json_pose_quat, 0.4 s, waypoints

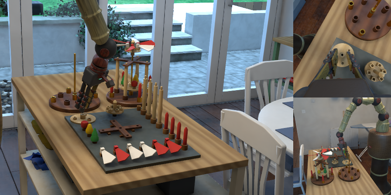R 564 40 880, -12 37 -92, 95 31 0, 29. Base. Camera -308 -1543 1561, 56 75 -33, 81 -58 5
{"arm": {"position": [0.564, 0.040, 0.880], "rotation": [0.162, -0.574, -0.794, -0.117], "gripper": 0.029}, "base": [0.000, 0.000, 0.000]}

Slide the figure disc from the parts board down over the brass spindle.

{"arm": {"position": [0.565, 0.039, 0.856], "rotation": [0.162, -0.569, -0.798, -0.115]}}
